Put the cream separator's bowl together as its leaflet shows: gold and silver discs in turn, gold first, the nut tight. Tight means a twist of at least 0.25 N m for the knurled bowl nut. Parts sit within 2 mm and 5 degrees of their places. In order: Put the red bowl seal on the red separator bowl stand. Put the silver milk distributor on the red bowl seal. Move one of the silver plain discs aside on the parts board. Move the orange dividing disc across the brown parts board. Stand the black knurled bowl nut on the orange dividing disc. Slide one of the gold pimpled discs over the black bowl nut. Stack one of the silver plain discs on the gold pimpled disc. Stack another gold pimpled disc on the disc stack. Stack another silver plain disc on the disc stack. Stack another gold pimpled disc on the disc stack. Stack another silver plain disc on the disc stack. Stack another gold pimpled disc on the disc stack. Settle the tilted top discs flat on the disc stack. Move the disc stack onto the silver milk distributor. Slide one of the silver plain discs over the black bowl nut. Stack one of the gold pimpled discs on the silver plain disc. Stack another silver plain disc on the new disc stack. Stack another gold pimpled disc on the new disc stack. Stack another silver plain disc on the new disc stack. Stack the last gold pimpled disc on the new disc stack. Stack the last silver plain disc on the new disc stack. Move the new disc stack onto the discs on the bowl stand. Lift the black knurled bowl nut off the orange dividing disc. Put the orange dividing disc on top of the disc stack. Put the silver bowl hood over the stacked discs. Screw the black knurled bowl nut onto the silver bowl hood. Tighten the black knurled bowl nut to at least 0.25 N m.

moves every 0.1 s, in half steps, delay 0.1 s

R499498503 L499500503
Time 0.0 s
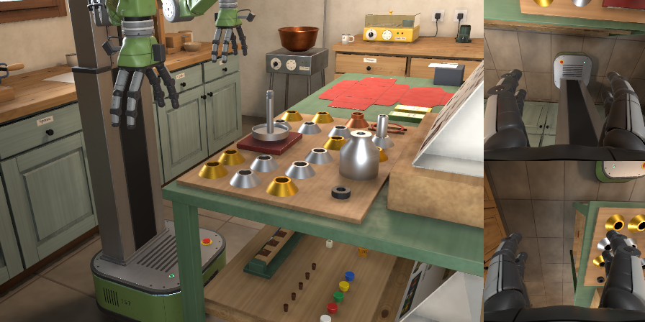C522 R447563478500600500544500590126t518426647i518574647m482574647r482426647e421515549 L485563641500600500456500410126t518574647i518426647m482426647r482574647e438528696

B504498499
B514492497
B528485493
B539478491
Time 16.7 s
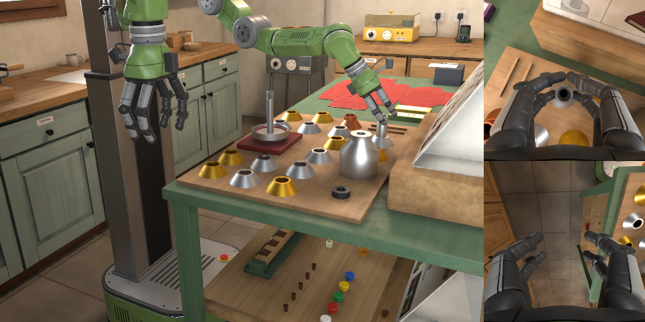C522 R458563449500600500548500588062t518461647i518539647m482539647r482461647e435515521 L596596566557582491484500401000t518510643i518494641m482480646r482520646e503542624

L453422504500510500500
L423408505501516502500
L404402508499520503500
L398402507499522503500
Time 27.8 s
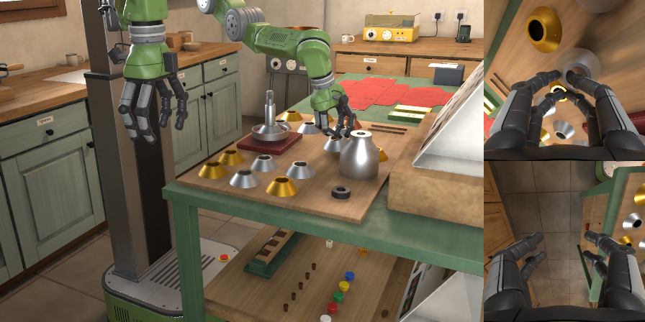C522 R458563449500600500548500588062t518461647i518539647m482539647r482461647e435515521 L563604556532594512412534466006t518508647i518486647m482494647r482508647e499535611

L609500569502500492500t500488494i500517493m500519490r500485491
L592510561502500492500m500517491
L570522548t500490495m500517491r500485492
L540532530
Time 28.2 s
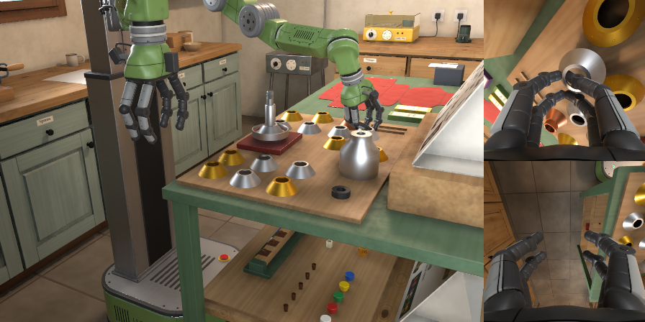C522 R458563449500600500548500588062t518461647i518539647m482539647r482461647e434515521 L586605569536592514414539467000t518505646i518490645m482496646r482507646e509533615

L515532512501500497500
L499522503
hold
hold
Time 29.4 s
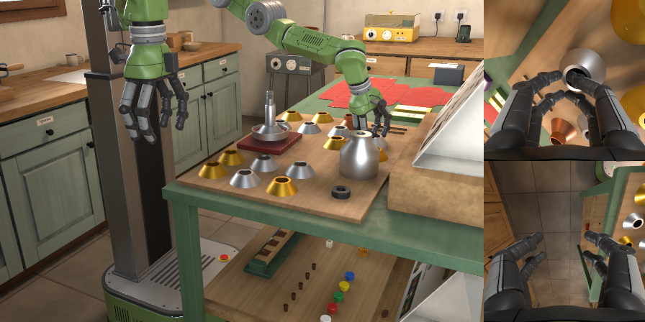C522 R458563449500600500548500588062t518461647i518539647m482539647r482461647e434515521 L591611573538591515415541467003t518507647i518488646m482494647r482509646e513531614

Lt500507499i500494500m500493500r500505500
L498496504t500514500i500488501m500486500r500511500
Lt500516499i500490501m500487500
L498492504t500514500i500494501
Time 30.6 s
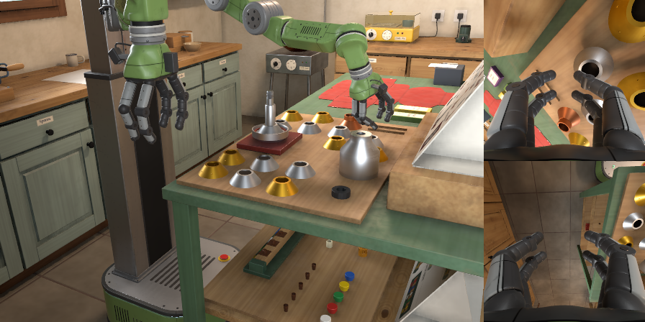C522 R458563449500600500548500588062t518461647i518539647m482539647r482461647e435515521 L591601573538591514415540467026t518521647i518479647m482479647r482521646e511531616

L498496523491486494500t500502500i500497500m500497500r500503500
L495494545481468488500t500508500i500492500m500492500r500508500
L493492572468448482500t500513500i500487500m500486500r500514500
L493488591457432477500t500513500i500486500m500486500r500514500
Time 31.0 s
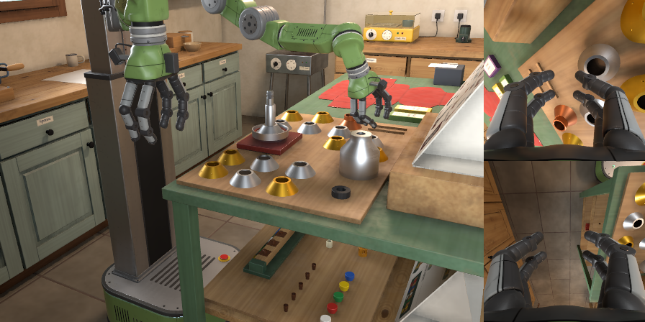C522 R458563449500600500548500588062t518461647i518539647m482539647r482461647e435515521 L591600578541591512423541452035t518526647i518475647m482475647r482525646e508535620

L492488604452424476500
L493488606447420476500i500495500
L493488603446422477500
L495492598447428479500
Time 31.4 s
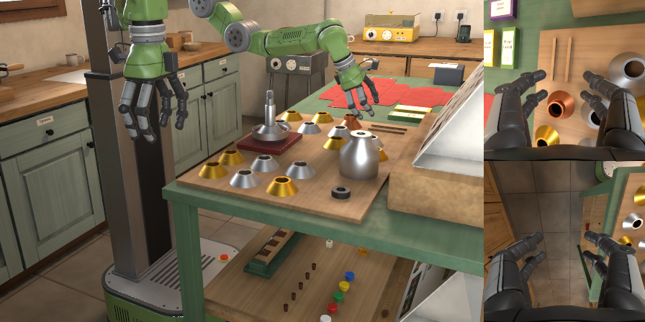C522 R458563449500600500548500588062t518461647i518539647m482539647r482461647e435515521 L590598598550586505467525409057t518536647i518464647m482463647r482536646e496547636

L495502576460446485500
L496514550473466491500
L499514524487482494500
L499508510
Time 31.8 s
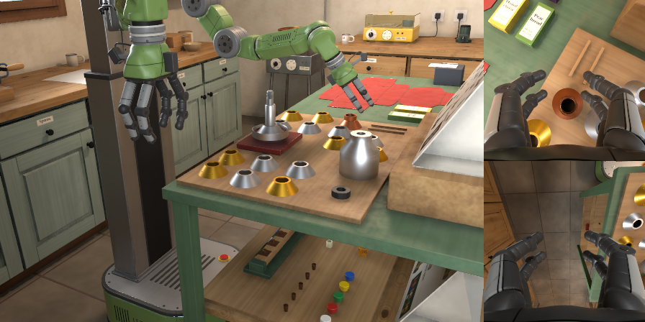C522 R458563449500600500548500587062t518461647i518539647m482539647r482461647e435515521 L589599611557582501501500400057t518536647i518463647m482463647r482537646e486553647

hold
hold
hold
L485492495
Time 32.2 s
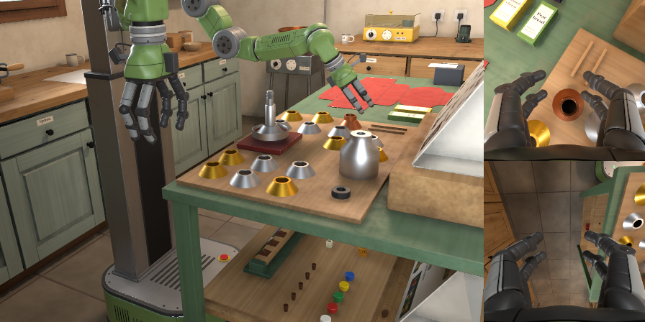C522 R458563449500600500548500588062t518461647i518539647m482539647r482461647e435515521 L590599611558582501502500400057t518536647i518463647m482463647r482537646e485554647

L472486489
L468494487
L473508491
L485510495
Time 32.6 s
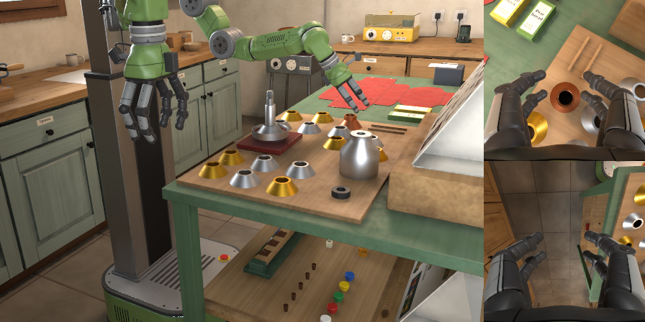C522 R458563449500600500548500588062t518461647i518539647m482539647r482461647e435515521 L585598609558582501502500400057t518536647i518463647m482463647r482537646e483554648

hold
L499500503
hold
hold
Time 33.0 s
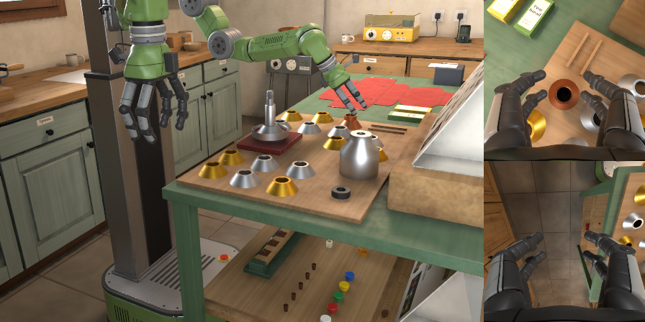C522 R458563449500600500548500588062t518461647i518539647m482539647r482461647e435515521 L584599608558582501502500400057t518536647i518463647m482463647r482537646e482554648

hold
L497510502498502501500t500494500i500506500m500506500r500495500
L497524502t500488500i500511500m500511500r500489500
L498530504t500487500i500512500m500512500r500488500
L499524503500500500500t500494500i500511500m500512500r500488500
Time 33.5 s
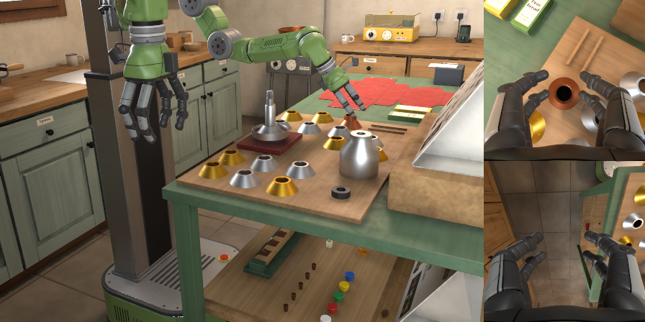C522 R458563449500600500548500588062t518461647i518539647m482539647r482461647e435515521 L583602608557582500501500400042t518528647i518470647m482470647r482531647e481555648

L499516503t500495500i500505500m500506500r500495500
L498510501t500498500i500501500m500501500r500499500
Lt500495498i500504498m500507497r500494498
L499504503t500492497i500510497m500513496r500488497
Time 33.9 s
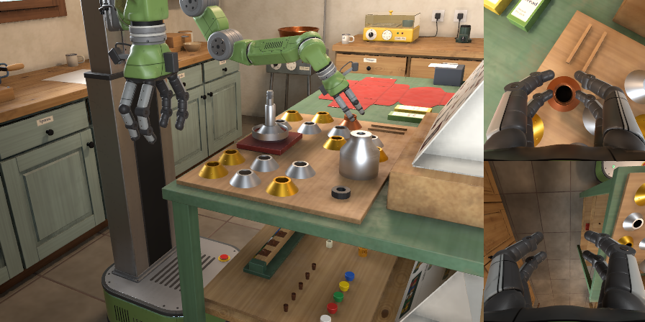C522 R458563449500600500548500588062t518461647i518539647m482539647r482461647e435515521 L583606608557582501501500400029t518522647i518477647m482474647r482526647e481555648

L499500503t500489496i500515495m500518494r500483495
L498494501r500483495
L494476494500502500500t500496499i500506498m500516495r500484495
L488456481500504500500t500509503i500490504m500503500r500496500
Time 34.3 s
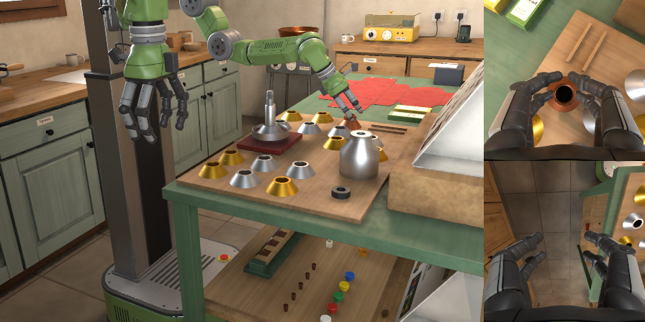C522 R458563449500600500548500588062t518461647i518539647m482539647r482461647e435515521 L583605608557582501501500400005t518511643i518491642m482476646r482525646e481555648

L471444450501512502500m500504500r500495500
L453446416499520503500t500508503m500505500r500494500
L440454396499524503500r500493499
L436464389499526503500m500507499r500492499
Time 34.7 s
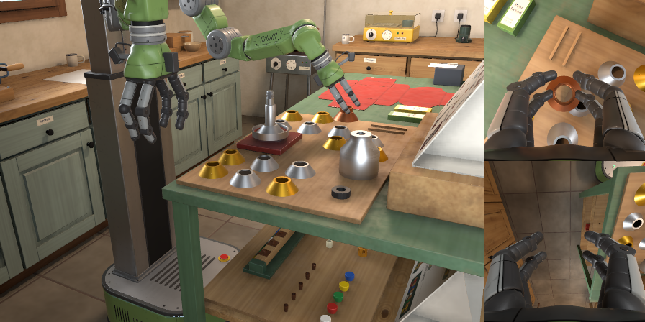C522 R458563449500600500548500588062t518461647i518539647m482539647r482461647e435515521 L576595596556582495491500400024t518521646i518480646m482475647r482525648e480554647

L435474388499526503500m500508499
L436486386499528503500i500499500m500509498r500491498
L435498385498528501500m500510498
L434510386497528499500m500511497r500490497
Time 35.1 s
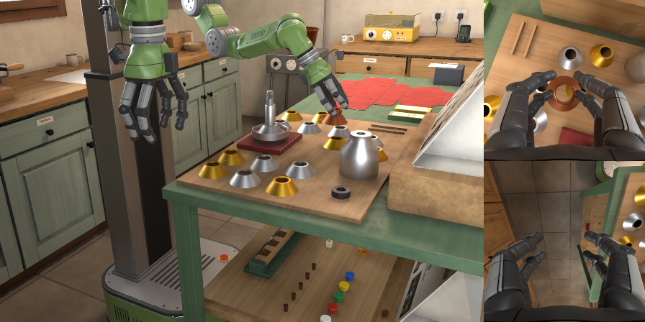C522 R458563449500600500548500588062t518461647i518539647m482539647r482461647e435515521 L562591572553583485473500404025t518521647i518479646m482475648r482525648e480552641

L435522388499526498500r500489497
L436532394499526498500m500512497
L447542411497522499500r500488496
L461550437497516499500m500513496r500487496
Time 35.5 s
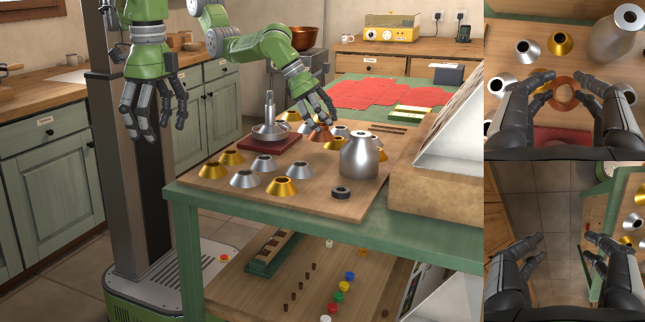C522 R458563449500600500548500588062t518461647i518539647m482539647r482461647e435515521 L549596549551583476456501410026t518521647i518479646m482475648r482524648e480551633

L479548466497510499500m500514496
L491540489r500486496
L498522501m500515495r500486495
Lm500516495r500485495
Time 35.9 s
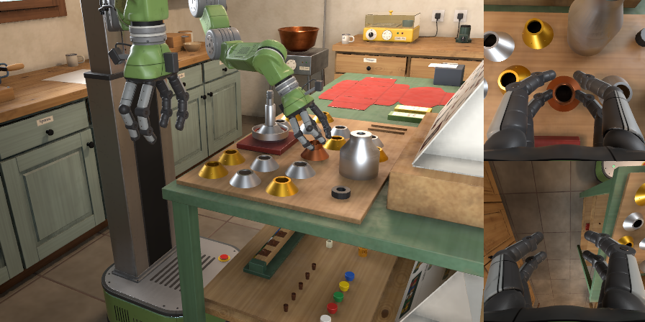C522 R458563449500600500548500588062t518461647i518539647m482539647r482461647e435515521 L545605542550582473451501413026t518521647i518479646m482475648r482524648e480552629

L499500503
Lm500517495r500484495
Lm500517494
Lm500518494r500483494
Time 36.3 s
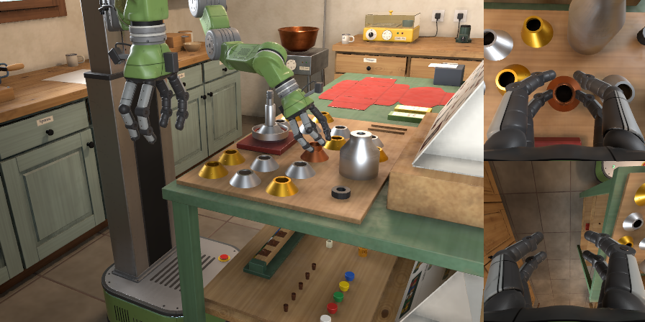C522 R458563449500600500548500588062t518461647i518539647m482539647r482461647e435515521 L545605542550582472451500413026t518521647i518479646m482476647r482524647e480552630

Lr500482494
Lm500519494
R503500505500496500500 Lt500503500i500497500m500516494r500484494
R522508512496482498500 Lt500509500i500491501m500510495r500490495
R544516522491464496500 L499496503t500513500i500487500m500504495r500496495
R573530534485438495500 Lm500502496r500498496
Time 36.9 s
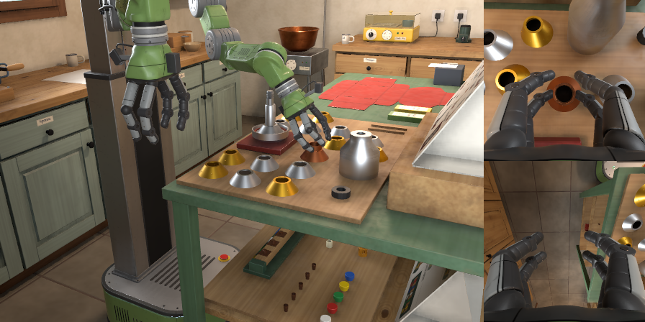C522 R460564449501600500544500590062t518461647i518539647m482539647r482461647e435515522 L545605542550582472451500413032t518524647i518476647m482476647r482525647e480552630

R598540545481418496500 L499498503m500501497r500499497
R611546549476408496500 Lm500500499r500500499
R614546551475406497500 Lm500498500r500502500
R614548551472406501500 Lm500497501r500503501
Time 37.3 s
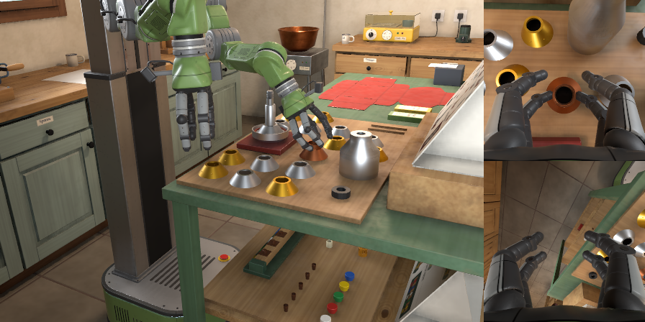C522 R478572456506599489493512599062t518461647i518539647m482539647r482461647e439523531 L545605543550582472451500413052t518534647i518466646m482474644r482526643e480552630

R613548550470406505500 L499492503m500496502r500504502
R615548549468408508500 L501472509m500494502r500506502
R616548550466408509500 L502452522504500502500m500494502r500505502
R616550550464410513500 L510456565511500507500
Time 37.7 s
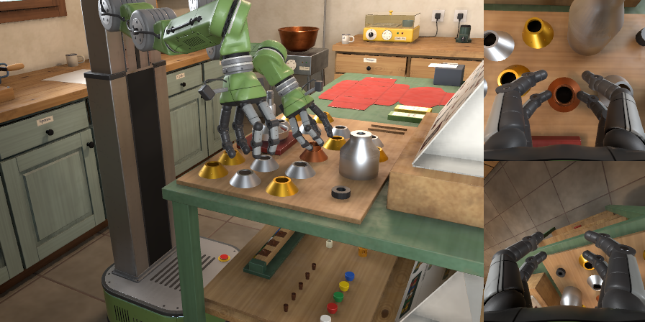C522 R502582465514596476434527570062t518461647i518539647m482539647r482461647e444530540 L545603543550582472451500413053t518534647i518466646m482470645r482530645e480552630

R614550551463410516500e533516527 L517474607521502511500r500502501
R614548551461412520500e540506522 L521492633525502513500e496504547
R616546550457414522500 L523496639527502514500e497506544
R613548550456416525500 L522504642528502515500
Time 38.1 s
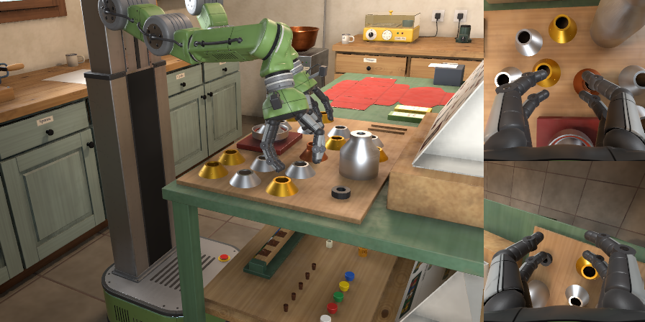C522 R526592474521591464404526509062t518461647i518539647m482539647r482461647e452533545 L548597561545588481450507414053t518534647i518466646m482466646r482534647e479551638

R608544546458422524500 L524502641528502515500
R579544536468442517500 L522506642528502515500
R546538521479466511500 L521506640528502515500
R518524510489484505500 L520506638528502515500
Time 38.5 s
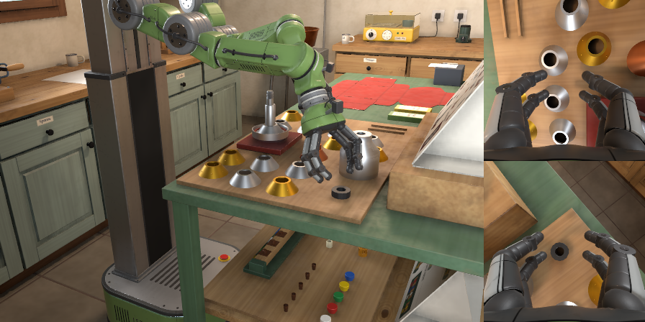C522 R548602483528584453411504455062t518461647i518539647m482539647r482461647e463533548 L553598590535594497447517417053t518534647i518466646m482466646r482534647e477552646

L521508640528502515500
L522510637528502515500
L520512631527502516500
L515518599522502512500
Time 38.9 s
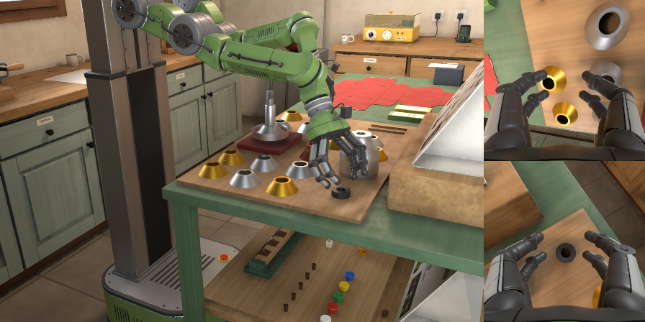C522 R550605484530582451414500448062t518461647i518539647m482539647r482461647e465534548 L558600618525596514443526422053t518534647i518466646m482466646r482534647e477550650

L508526566514500508500
L504520533
L500506512503500501500
hold
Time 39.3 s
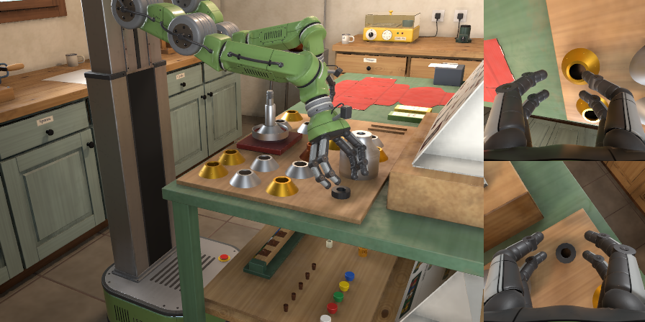C522 R551605484530582451414500448062t518461647i518539647m482539647r482461647e465534548 L561604633519595523440530425053t518534647i518466646m482466646r482534647e478550652

hold
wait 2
L498500501
hold
R497498499 L497500499
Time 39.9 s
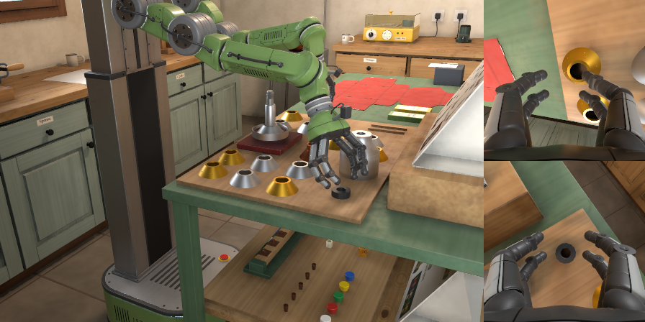C522 R551605484530582451414500448062t518461647i518539647m482539647r482461647e465534548 L560604633519595524440530426053t518534647i518466646m482466646r482534647e478550652

hold
hold
hold
R499508498t500506500i500494500m500494500r500506500
R500520496t500511500i500489500m500489500r500511500
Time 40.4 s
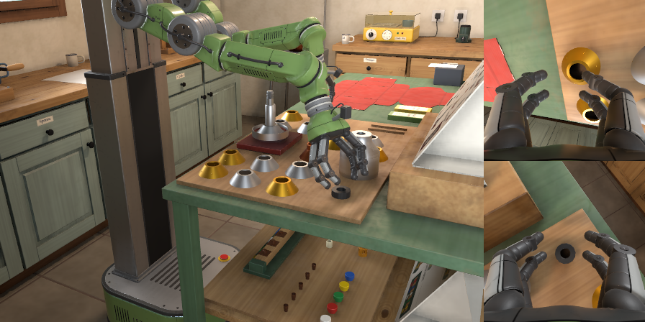C522 R550605484530582451414500448062t518461647i518539647m482539647r482461647e465534548 L560604633519595524440530426053t518534647i518466646m482466646r482534647e478550652

R498528497t500512500i500488500m500488500r500512500
R497524499i500492500m500492500r500508500
R497516502t500505499i500493499m500493499r500507499
R498506501t500508498i500489497m500489497r500511497
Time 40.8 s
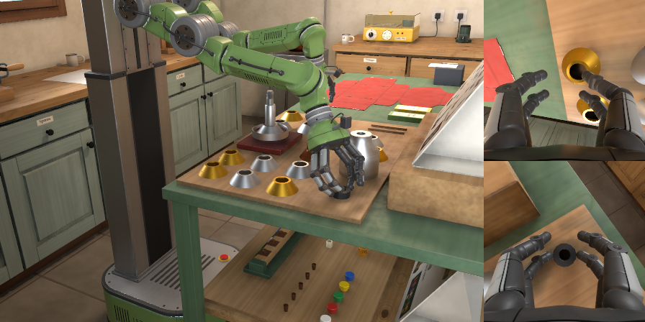C522 R550610483529582451414500448039t518473647i518528647m482528647r482472647e466535547 L560604633519595524440530426053t518534647i518466646m482466646r482534647e478550652

R498504501t500509497i500487496m500486496r500514496
R498504501t500507498
R498502501
L500500500
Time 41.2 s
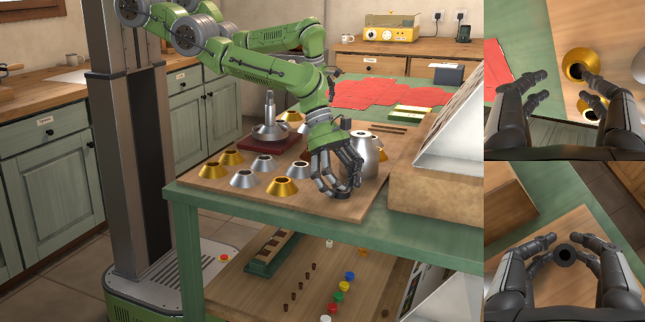C522 R551611483530582451414500448017t518482644i518515643m482527646r482474646e467535547 L560604633519595524440530426053t518534647i518466646m482466646r482534647e478550652

hold
R497498502t500494503i500509504m500496501r500503501
R493482511500498500500
R485464528500494500500t500495502i500508503m500495500r500504500
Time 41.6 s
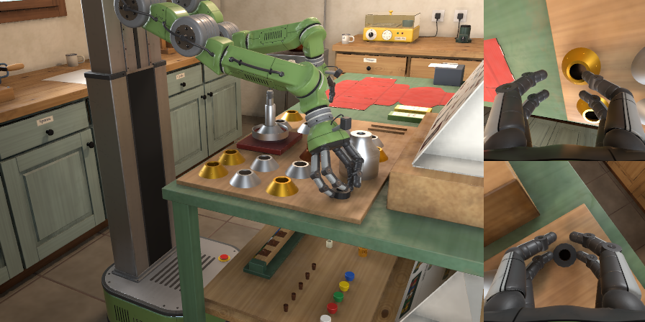C522 R550611483530582451414500448022t518480646i518518645m482527647r482473647e466535547 L560604633519595524440530426053t518534647i518466646m482466646r482534647e479550651

R472458565500488500500m500494499r500506499
R458466604501482502500m500493499r500507499
R459474627501478502500
R468476633500478500500m500492498r500508499
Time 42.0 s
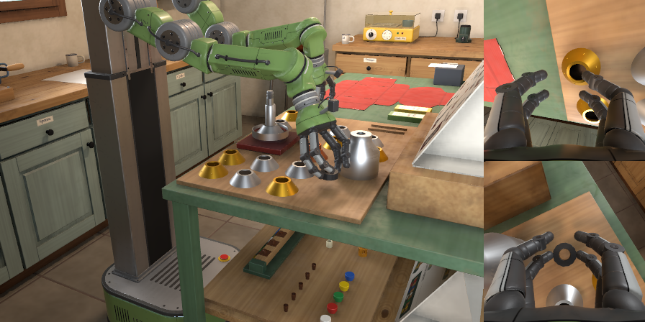C522 R545604499534582455420500440031t518477647i518523647m482527648r482473648e455538555 L560604633519595524440530426053t518534647i518466646m482466646r482534647e479550652

R482478634500478500500
R494478634501478502500m500491498r500509498
R507480632500478500500m500491497r500510497
R513484624500478500500m500490497r500511497
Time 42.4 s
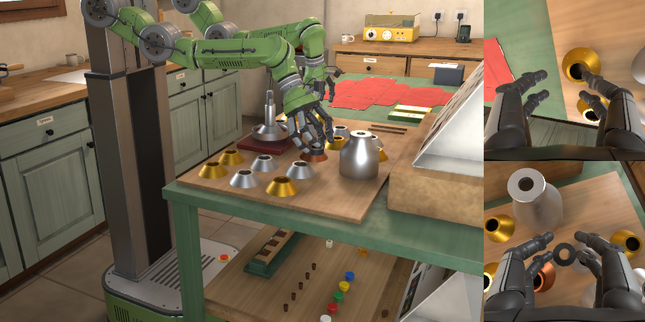C522 R542599526540582460430500429031t518477647i518523647m482526648r482473648e442541565 L560604633519595524440530426053t518534647i518466646m482466646r482534647e479550651

R513504589502484499500r500511497
R507522550502492499500m500489497r500511497
R503524520m500488497r500512497
Rr500512496
